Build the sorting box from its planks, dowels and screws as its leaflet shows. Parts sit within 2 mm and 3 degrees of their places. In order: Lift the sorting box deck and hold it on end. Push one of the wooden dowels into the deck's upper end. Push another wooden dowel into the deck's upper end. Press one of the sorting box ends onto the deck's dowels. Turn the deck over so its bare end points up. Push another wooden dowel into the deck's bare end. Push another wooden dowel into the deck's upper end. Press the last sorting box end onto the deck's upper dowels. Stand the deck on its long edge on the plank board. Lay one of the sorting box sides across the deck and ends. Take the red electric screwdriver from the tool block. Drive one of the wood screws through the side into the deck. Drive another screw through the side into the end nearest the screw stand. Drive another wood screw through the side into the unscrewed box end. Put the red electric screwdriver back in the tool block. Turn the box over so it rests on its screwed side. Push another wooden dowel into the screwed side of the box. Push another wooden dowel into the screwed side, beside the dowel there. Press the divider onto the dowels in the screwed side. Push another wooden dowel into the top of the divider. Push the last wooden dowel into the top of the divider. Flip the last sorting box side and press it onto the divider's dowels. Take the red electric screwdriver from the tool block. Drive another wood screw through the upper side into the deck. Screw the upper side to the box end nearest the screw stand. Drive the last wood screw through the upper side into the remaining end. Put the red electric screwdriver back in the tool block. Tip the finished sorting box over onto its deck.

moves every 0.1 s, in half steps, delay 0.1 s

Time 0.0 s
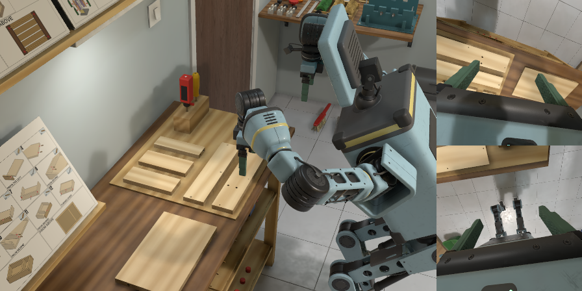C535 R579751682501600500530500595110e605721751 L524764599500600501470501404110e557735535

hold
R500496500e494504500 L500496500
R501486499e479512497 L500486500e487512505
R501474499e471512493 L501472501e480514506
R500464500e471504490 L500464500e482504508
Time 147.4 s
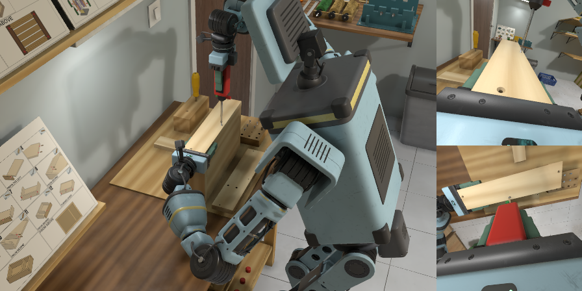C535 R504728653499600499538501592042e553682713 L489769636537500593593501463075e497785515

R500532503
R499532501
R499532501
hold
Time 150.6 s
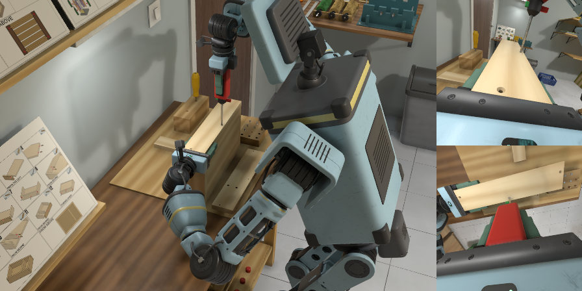C535 R504732653500600500537500593042e552684714 L489769636537500593593501463075e497785515

R497536503
hold
R497536503
R497536503
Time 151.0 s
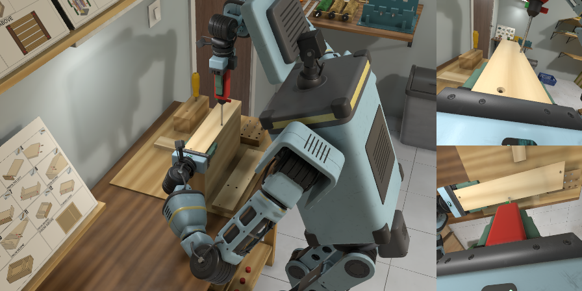C535 R504732653500600500537500593042e552684714 L489769636537500593593501463075e497785515

R499536501
R499536501
hold
hold
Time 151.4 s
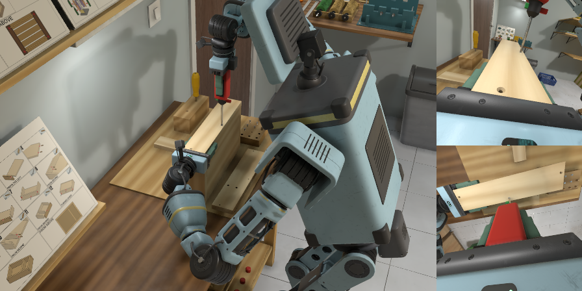C535 R504732653499600500536500593042e552684714 L489769636537500593593501463075e497785515

hold
hold
R499520501
R499502501
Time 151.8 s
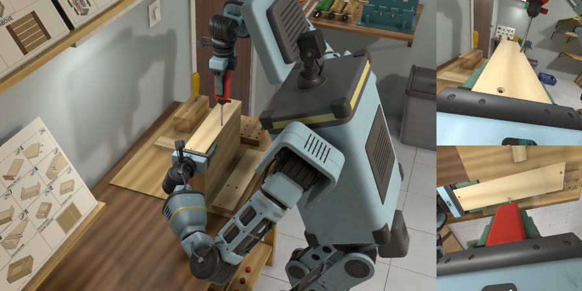C535 R504733653499600500536500593042e552684714 L489769636537500593593501463075e497785515

R500474506
R506450514e517480499
R518446539e536482514
R529464563e549498535
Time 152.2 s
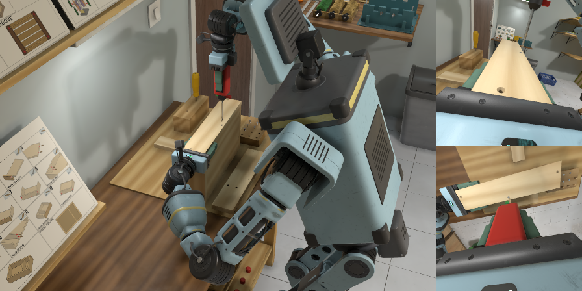C535 R504727655500600499538501592042e554682714 L489769636537500593593501463075e497785514

R538482582e560516550
R547492590e570524554
R552498594e574534555
R552498594e575534548
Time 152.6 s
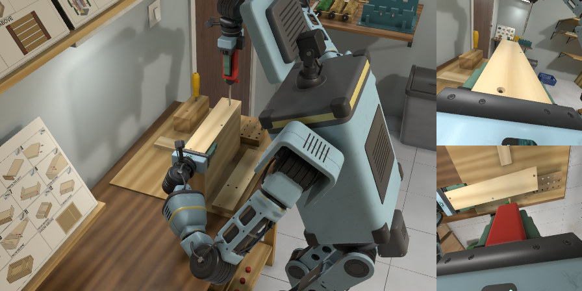C535 R512722671500600499538501592042e567685724 L489769636537500593593501463075e497784514

R550498593e574534541
R549500592e572538537
R544510585e563538529
R534526575e556542525
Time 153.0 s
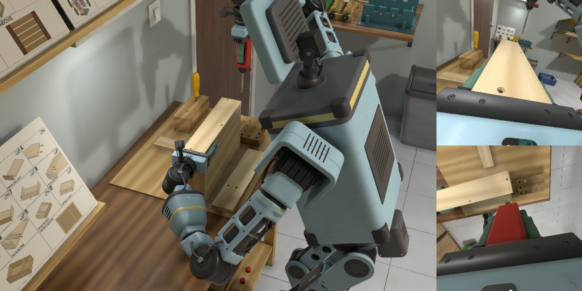C535 R523722692500600499538501592042e583693734 L489769636537500593593501463075e497784514

R522546561e545542520
R513566548e536544517
R501584534e525544515
R494596524e520544513
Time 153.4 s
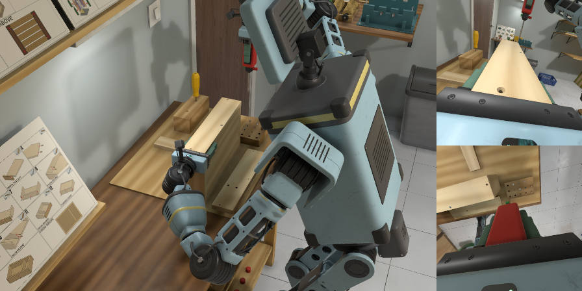C535 R529732705500600499538501592042e594702738 L489769636537500593593501463075e497785514

R491602522e513540509
R492602520e514536508
R494596516
R495582512501500501500
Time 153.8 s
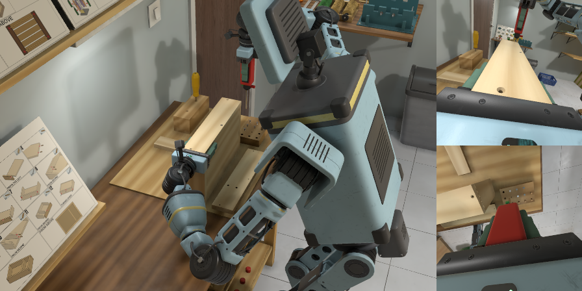C535 R527754710500600499538500592042e597711741 L489769636537500593593501463075e497784514

R496560507
R497538503
R500518500
hold
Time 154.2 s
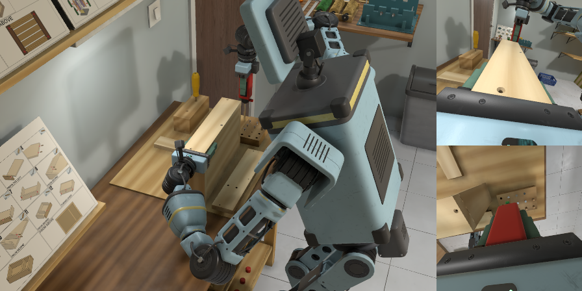C535 R526768712500600500538500592042e598716742 L489769636537500593593501463075e497784514

hold
hold
R500506497
R503514494
R504520493
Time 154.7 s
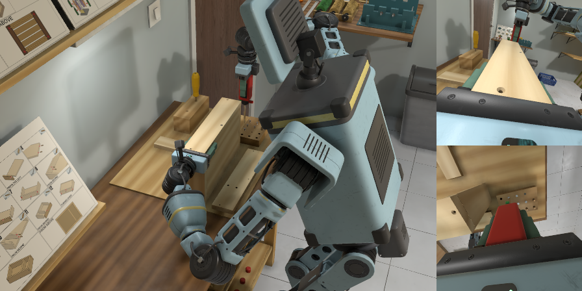C535 R526769712500600500538500592042e598716742 L489769636537500593593501463075e497784515

R503522494
R500520497
R500516500
R500510500
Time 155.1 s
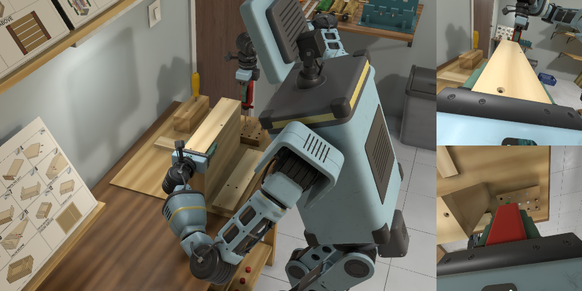C535 R527774711500600500538500592042e598718742 L489769636537500593593501463075e497784515

hold
R500506500
R500498500
R500480500
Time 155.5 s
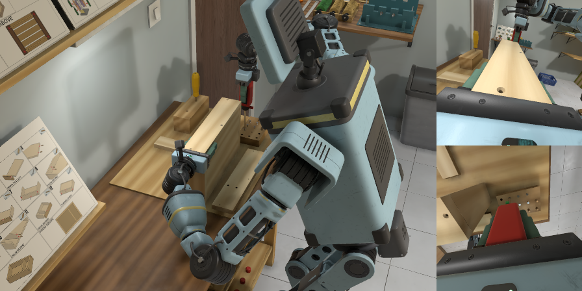C535 R527774711500600500538500592042e598718742 L489769636537500593593501463075e497784515

R500462500
R500444500e501480496
R500432497e494472495
R498416496e491468495
